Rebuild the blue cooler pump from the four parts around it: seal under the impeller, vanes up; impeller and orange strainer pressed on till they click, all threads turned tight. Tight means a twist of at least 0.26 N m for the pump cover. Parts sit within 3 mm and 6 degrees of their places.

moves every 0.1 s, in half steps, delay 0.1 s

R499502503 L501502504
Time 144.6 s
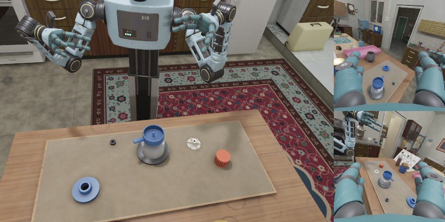C547 R424623441591507459463468413112t519434631i519566631m481566631r481434631e388685502 L527600431434507425426481564112t519566631i519434631m481434631r481566631e568673478

B502498504
B507492516
L498502501 B515484532
R495504498 B522476546
B528470557
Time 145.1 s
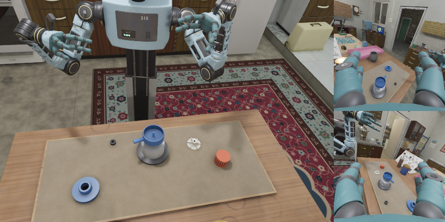C547 R428622432594507467471468410112t519434631i519566631m481566631r481434631e385685488 L532600432441507420420481557112t519566631i519434631m481434631r481566631e567673481

B532467564
B534466569
B534466569
B532467566
B528471558
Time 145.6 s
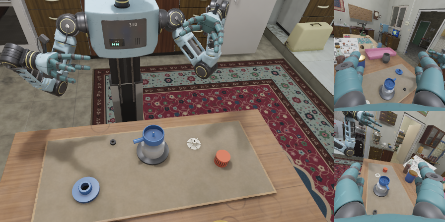C547 R438623403599507492494468405112t519434631i519566631m481566631r481434631e383685449 L538600429463507407408481535112t519566631i519434631m481434631r481566631e561673487

B522476548
B516483535
B509490519
hold
hold
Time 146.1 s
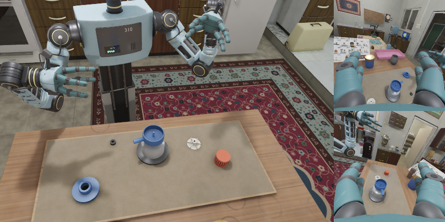C547 R445623392600507503505468405112t519434631i519566631m481566631r481434631e386685432 L542600429474507404405481525112t519566631i519434631m481434631r481566631e558673490

hold
hold
hold
hold
hold
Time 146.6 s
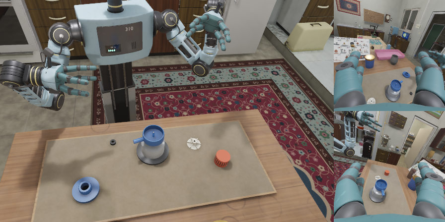C547 R445623393600507503505468405112t519434631i519566631m481566631r481434631e386685432 L542600430473507404405481525112t519566631i519434631m481434631r481566631e558673490

hold
hold
R502512506501502504500t500511500i500490500m500490500r500510500 L504512494504498499500t500489500i500511500m500511500r500489500
R503524507505502509500t500512500i500488500m500488500r500512500 L508526482508498499500t500488500i500512500m500512500r500488500
R505538509508504516500t500511500i500489500m500489500r500511500 L513542467515496499500t500489500i500511500m500511500r500489500
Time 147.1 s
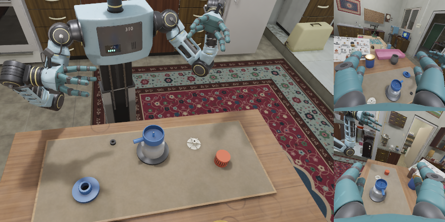C547 R445624393600509502505470405099t519443632i519558632m481558632r481442632e385685433 L543602428474509404405481524099t519557631i519442632m481442632r481558632e558674490

R506548511510506522500t500511499i500490499m500490499r500510499 L517554459519494499500t500489500i500511500m500511500r500489500
R508558510512506525500t500511500i500490500m500490500r500510500 L519564454521492499500t500489500i500511500m500511500r500489500
R508564510513508527500t500511500i500489500m500489500r500511500 L518570452523490498500t500489500i500511500m500511500r500489500e501502508
R509568507513508527500t500512500i500489500m500489500r500511500 L518574451525490497500t500489500i500511500m500511500r500489500e501502504
R508568503514510527500t500511500i500489500m500489500r500511500 L516576451525490499500t500489500i500511500m500511500r500489500e503498503
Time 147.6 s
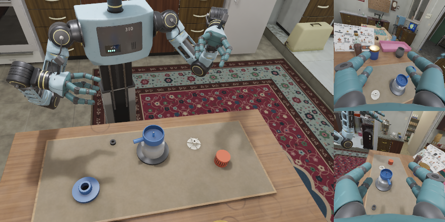C547 R447638395596528498504479402067t519460631i519543631m481543631r481457631e380686437 L547616417480525405403478515067t519540631i519457631m481457631r481543631e558676494

R507566497514510527500t500512500i500489500m500489500r500511500 L509580456527490498500t500489500i500511500m500511500r500489500e504498505
R507566495513512527500t500512500i500489500m500489500r500511500 L502582461527488498500t500488500i500512500m500512500r500488500e502498506
R509566495513512527500t500511500i500488500m500488500r500512500 L495586470526488496500t500489500i500512500m500512500r500488500e500500506
R509568495513512527500t500506500i500489500m500489500r500511500 L491588478528488496500t500494499i500505499m500505499r500495499e500502506
R508568493513512527500t500503500i500494500m500494500r500506500 L488592485528488496500t500497499i500506499m500506499r500494499e500504504
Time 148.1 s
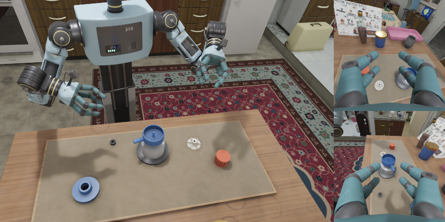C547 R450655393587550494498492400032t519477631i519525632m481525632r481475632e376686439 L548637408489547413402479500034t519524631i519473631m481473631r481527631e557677496

R509568495511514528500t500503499i500496499m500496499r500504499 L487592488529486498500t500496499i500506499m500506499r500494499e497504503
R511568496511514528500t500501500 L488592490529486498500t500491497i500514496m500514496r500486496e496504501
R512566498511514528500i500498500m500498500r500502500 L491592488528486496500t500497500i500505499m500505499r500495499e497502499
R511568500510516526500t500499500i500499500m500499500r500501500 L493592488526488496500t500503501i500498501m500498501r500502501e497502497
R510568503510516526500 L497594486526488496500e495502491
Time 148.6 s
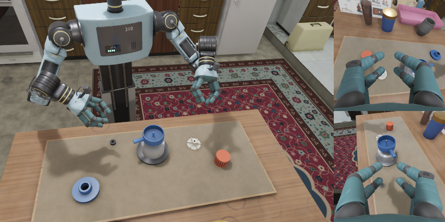C547 R452669392574566491489498401028t519478631i519522631m481522631r481478631e373685439 L546657405499564423403482487022t519519630i519481630m481481630r481519630e556679498

R509568507510516526500 L498592484526486496500e493502488
R509566512510516526500 L498592484526486496500
R508566516508518527500 L498592484526486496500e507488485
R506568521507518525500 L501592485526486496500e509486484
R504568526505518526500 L501592485526486495500e507486480
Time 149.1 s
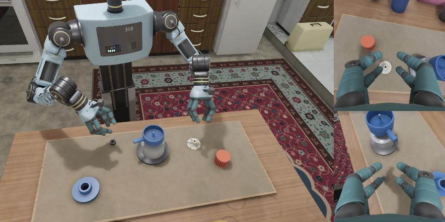C547 R454685394558581487475502403028t519478631i519522631m481522631r481478631e373685440 L546678401508579439404489473029t519522631i519478631m481478631r481522631e556679497

R500568528505518526500 L501590487526486495500e506484476
R496562529507516523500 L500584489524488495500e506482476
R495556527505516519500 L499576492520488497500e509480477
R494544524504512516500 L500560494516490498500e505486479
R494532519502508512500 L499544498512492498500
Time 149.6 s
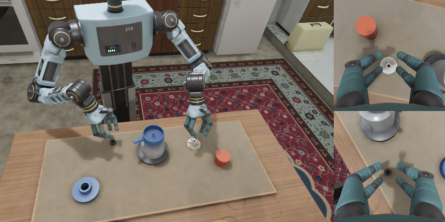C547 R453698399541590484463500407028t519478631i519522631m481522631r481478631e373686443 L547697398516588455407498462029t519522631i519477631m481477631r481522631e557676492

R496520512501504508500 L500526500
hold
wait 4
R499502503 L499502503
R500504504
hold
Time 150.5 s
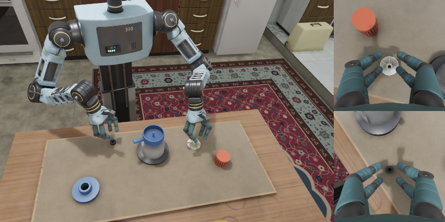C547 R453701401537591484461500408028t519478631i519522631m481522631r481478631e373687443 L547700398518589458408500461029t519522631i519477631m481477631r481522631e557676492

hold
hold
R507512497t500501500i500499500m500499500r500501500
R514524492t500504499i500493498m500493498r500507498
R520532490t500501500i500499500m500499500r500501500 L499502503
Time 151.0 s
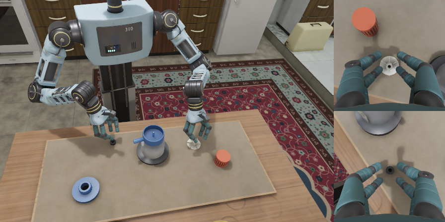C547 R454703400537591484461500408025t519479631i519521631m481521631r481479631e374687443 L547700398518589458408500461029t519522631i519477631m481477631r481522631e557676492

R518532491
R513528495t500498501
R506524500 L499500503
R501522502
R499520503
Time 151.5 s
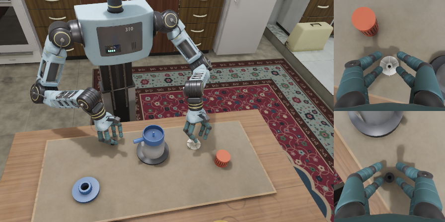C547 R457709399537591484462500408026t519478631i519521631m481521631r481479631e375688444 L547700398518589458408500461029t519522631i519477631m481477631r481522631e557676492

R498514501
R498508501
hold
R499502503t500506500i500495500m500495500r500505500
hold
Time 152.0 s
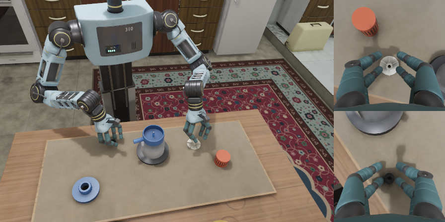C547 R457710399537591484461500408024t519480631i519520631m481520631r481480631e375688445 L547700398518589458408500461029t519522631i519477631m481477631r481522631e557676492

Rt500506500i500495500m500495500r500505500
Rt500506500i500495500m500495500r500505500
Rt500506500i500495500m500495500r500505500
Rt500506500i500495500m500495500r500505500
Rt500506500i500495500m500495500r500505500
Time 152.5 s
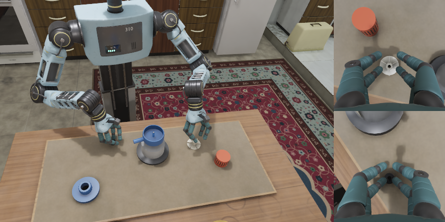C547 R457710399537591484461500408006t519490631i519512631m481512631r481488631e375688445 L547700398518589458408500461029t519522631i519477631m481477631r481522631e557676492

Rt500506500i500495500m500495500r500505500
Ri500495500m500500499r500500499
Ri500495500m500500499r500500499
Rt500503499i500498499m500495499r500505499
Rt500504498i500496498m500492498r500507498
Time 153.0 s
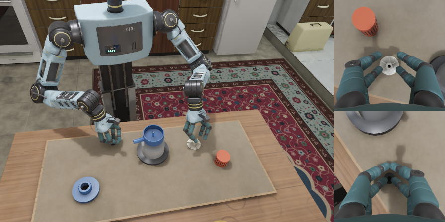C547 R457710399537591484461500408000t519495632i519508632m481512631r481488631e375688445 L547700398518589458408500461029t519522631i519477631m481477631r481522631e557676492

Rr500507498
Rt500504498
R499498503 L499504503
R501478502 L499516503
R503452501 L499530503
R512422498500496500500m500493497 L498538501
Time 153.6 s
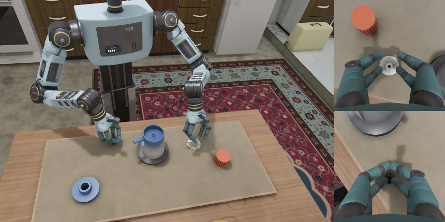C547 R457706399537591484461500408000t519496631i519508631m481512632r481488632e376688443 L547703398518589458408500461029t519522631i519477631m481477631r481522631e556677492

R524402495500494500500e544476430 L501538502500502500500
R542394493500492500500t500502498e549454402 L500534500
R560398488500490500500e552432388 L501528502
R578408485502490499500i500496498e558416388 L499524503
R590418483502490499500t500503499e566408398 L499520503t500496500i500505500m500505500r500495500
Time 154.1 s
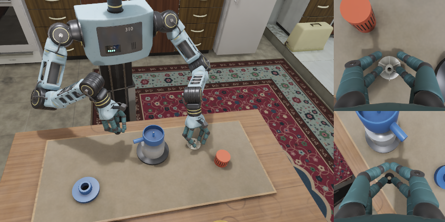C547 R468684396538591486467500406000t519495630i519508631m481512632r481488632e386678423 L547710398517589458408500461029t519522631i519477631m481477631r481522631e556678494

R602432481502492499500e574408414
R607446479499492498500t500503499e588422439 L499506503t500496500i500505500m500505500r500495500
R613464476499492498500e599440462 Lt500496500i500505500m500505500r500495500
R610480480499492498500i500497498 Lt500496500i500505500m500505500r500495500
R592498484499492498500 Lt500496500i500505500m500505500r500495500
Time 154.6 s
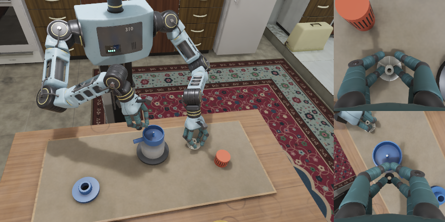C547 R492672391538592490473500404000t519495631i519508631m481512632r481488632e406662410 L547711398517589458408500461015t519516631i519485631m481484631r481516631e555678494

R567510490499494496500 Lt500496500i500505500m500499500r500501500
R536512493 Lt500496500i500505500m500500499r500500499
Rt500502499 Lt500496500i500505500
R500504500 Lt500496500i500505500
Lt500496500i500505500
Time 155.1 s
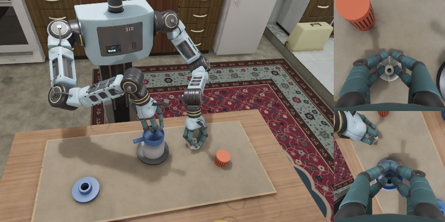C547 R501673390540591490476500403000t519495631i519508630m481512632r481488632e413660411 L547711398517589458408500461002t519510631i519492631m481483631r481516631e555678494

Lt500496500i500504500m500499500r500501500
Lt500496500
Lt500496498i500508496m500508498r500492498
R499508503 Lt500494497i500511495m500512497r500488497
R499514503 Lt500497499i500506498m500506499r500494499
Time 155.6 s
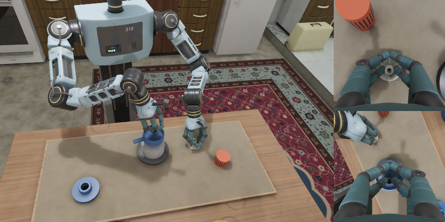C547 R501674390540591490476500403000t519495631i519508630m481512632r481488632e413660411 L547711398517589458408500461000t519507631i519495631m481485631r481515631e555678494

R499518503501500502500 Li500505498
R499516503
R499514503 Lt500498498m500505498
R499512503 Lr500495498
hold
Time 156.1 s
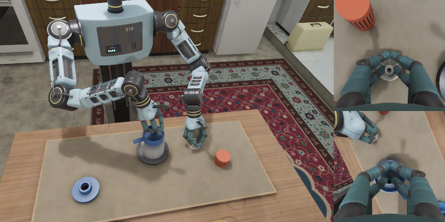C547 R502677390539592491476500403000t519495631i519508630m481512632r481488632e413662411 L547711398517589458408500461000t519507631i519495631m481485631r481515631e555678494

R496504501 Li500504498
hold
hold
Ri500497499
hold
R494500502 Lt500498499
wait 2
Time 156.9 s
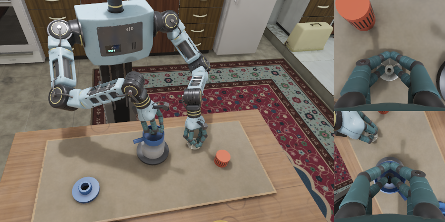C547 R501677390539592491476500403000t519495631i519508630m481512632r481488632e413662411 L547711398517589458408500461000t519508630i519495631m481485631r481515631e555678494

hold
hold
Rt500498500i500500499m500496498r500504498
Rt500491500i500506500m500502499r500499499
Rt500487501i500510501m500505500r500495500
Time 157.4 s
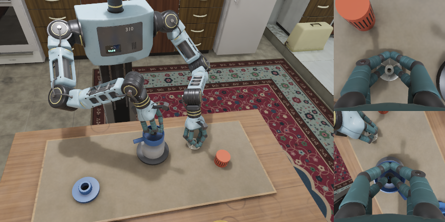C547 R501677390539592491476500403001t519492631i519510630m481512631r481488631e413662411 L547711398517589458408500461000t519508630i519495631m481485631r481515631e555678494

Rm500506500r500494500
Rt500494500 Li500503498
Rt500498500i500502500
hold
Rt500501500i500499500
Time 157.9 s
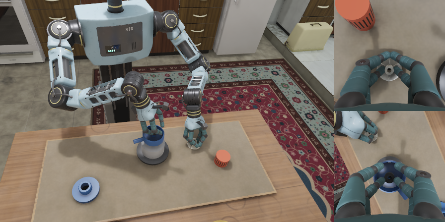C547 R501677390539592491476500403019t519483631i519517631m481518631r481482631e413662411 L547711398517589458408500461000t519508630i519495630m481485631r481515631e555678494

hold
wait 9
R493482498498498501500t500491500i500510500m500509500r500491500 L497480503
R484468491498496501500t500487500i500513500m500513500r500488500 L496456501500504500500
R458472475496486506500 L489428500502510499500
R433490459492476514500 L480410497502516499500e508476465
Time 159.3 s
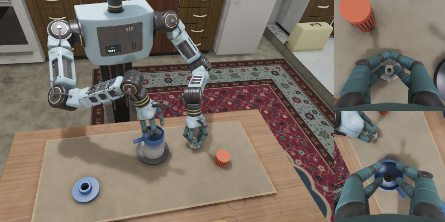C547 R500674389539592490478499403037t519473631i519526631m481526631r481474632e412660410 L547706398516589458407500463000t519508630i519495630m481485631r481515631e557676493

R415508445491468516500 L462398495502522499500e512464457
R409516440492464518500 L448400492503524501500e513456450
R409522440492464518500 L433406491503524501500e513446444
R412526442492464518500 L421416489501524502500e503448439
R414528443492462518500 L410428489500524500500e496448438
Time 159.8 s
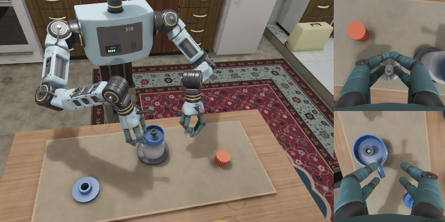C547 R481676376529595493504491400044t519470631i519530631m481530631r481470631e400656408 L536684396509590457402500479000t519508630i519495630m481485631r481515631e559667483

R414530443494462519500 L403438487500524500500e486450435
R414532443494462519500 L396450486500524500500
R414534443496462517500 L394460485498524501500
R415536445496462517500 L392474485498524501500e468466444
R416538446497462516500 L398486485498522501500e468468450
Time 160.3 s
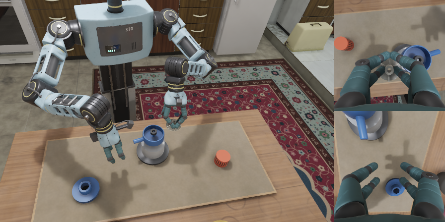C547 R461683362517598496535490407044t519470631i519530631m481531631r481470631e392654407 L514672393502590455400500498000t519508630i519495630m481485631r481515631e554659469

R417542446498462518500 L417500491499518503500
R420544447498462518500 L440510495499514503500
R425546449500462517500 L467510498
R432548455499466515500
R447544467501472513500
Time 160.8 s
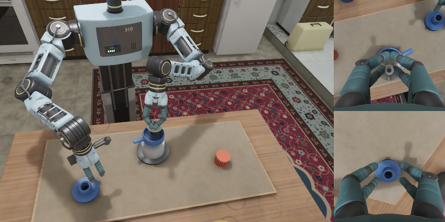C547 R442693349505600499562496422044t519470631i519530631m481531631r481470631e389651407 L498672390496589455400500509000t519508630i519495630m481485631r481515631e549657464

R464536477499478509500 Lt500499499
R481522490
R493510498499494503500
Lt500498500
hold
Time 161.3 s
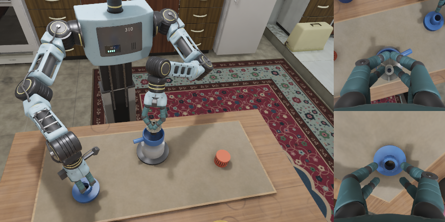C547 R436699345500600500572500430044t519470631i519530631m481531631r481470631e390651407 L498672390496589455400500509000t519508630i519495630m481485631r481515631e549657464

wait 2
Lt500498499
R501500504
R504500505 L501502504
hold
R504500505
hold
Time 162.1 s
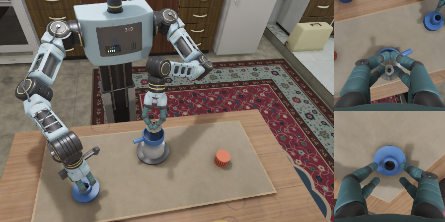C547 R436699345500600500572500430044t519470631i519530631m481531631r481470631e390651407 L498672390496589455400500509000t519508630i519495630m481485631r481515631e549657464

hold
hold
L501500504
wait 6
R501502502500454500500 L500504494504500500500
R501504502500410500500 L499506487507500502500
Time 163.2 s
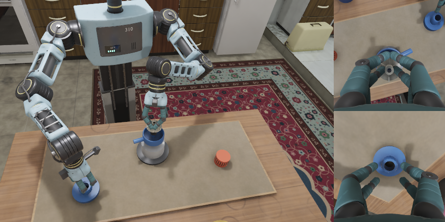C547 R437699345500600500582500442044t519470631i519530631m481531631r481470631e390651406 L498672389496590456400499509000t519508630i519495630m481485631r481515631e549657464

R499506503500380500500 L499508485
R499506503500372500500e499484496 L500510489
R500504504500370500500 L500512496
R501504504500370500500 L500514500
R501504504500370500500 L501516504
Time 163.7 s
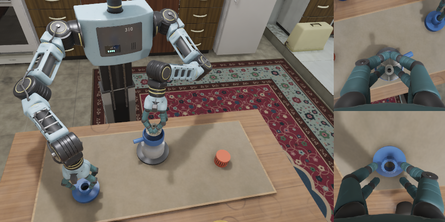C547 R436700345500600500596500529044t519470631i519530631m481531631r481470631e389649406 L498674387495591458400499509000t519508630i519495630m481485631r481515631e547657463

R500506504498370501500 L501516504
R500506504498370501500 L501518502
R500504504500378500500 L501516502
R501504504500416500500 L503514501
R501502502500458500500
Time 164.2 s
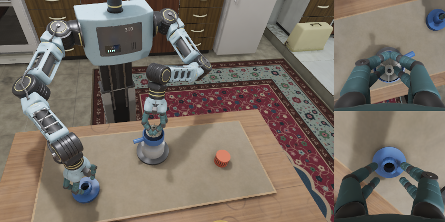C547 R436701345500600500533500594044t519470631i519530631m481531631r481470631e389648406 L498676387495591458400499509000t519508630i519495630m481485630r481515631e548658463

hold
hold
hold
L500508500500500500500
hold
hold
R500502500
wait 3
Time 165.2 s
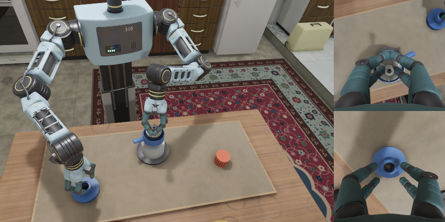C547 R436701345500600500528500596044t519470631i519530631m481531631r481470631e389648406 L498677387495591458400499509000t519508630i519495630m481485630r481515630e547658463

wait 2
R501502502500454500500 L500510500
R501506502500416500500e503488497 L500512500
R500516500500424500500 L500518500
R500526500 L500524500
R500534500 L500532500
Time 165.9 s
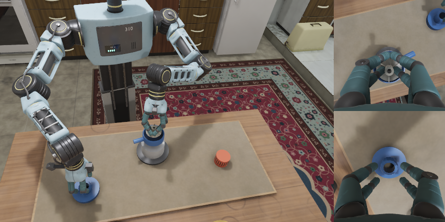C547 R436702345500600500490500599044t519470631i519530631m481531631r481470631e390648406 L498677387495591458400499509000t519508630i519495630m481485630r481515630e547658463

R500536500 L502536499
R502534499 L502540499
R502530499t500505500i500495500m500495500r500506500 L501542497
R502520499 L501544497
R502510499t500505500i500495500m500494500r500506500 L503544497
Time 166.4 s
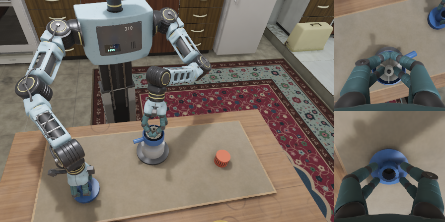C547 R436709345500600500488500599040t519472631i519528631m481529631r481473632e391650406 L498680387495591458400499509000t519508630i519495630m481485630r481515630e547659464

Rt500505500i500495500m500494500r500506500 L503542497
Rt500505500i500495500m500494500r500506500 L503540497
Rt500506500i500495500m500499500r500501500 L503538497t500499499
Rt500504499i500494499m500493498r500508498
Rt500510496i500482494m500481493r500519493
